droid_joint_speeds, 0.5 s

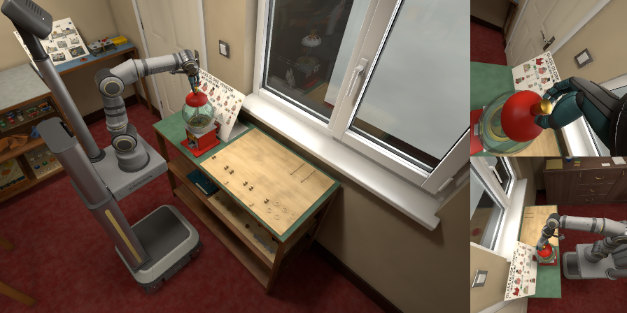R joints 27 -2 15 97 28 65 -57, 458 -3 1185, -4 -4 -100, 80 60 -6, 33, tips 12 16 104, 20 62 105, 6 62 105. Torso joints 587. Base. Camera -182 -959 1920, 47 49 -74, 73 -69 0

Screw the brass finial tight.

[-0.05, 0.56, 0.05, -0.67, -0.05, 0.82, -0.93, 0.78, 0.000, 0.015, 0.000, 0.000, -0.018, 0.000, 0.000, -0.014, 0.000, 0.000, 0.000, 0.000, 0.000]
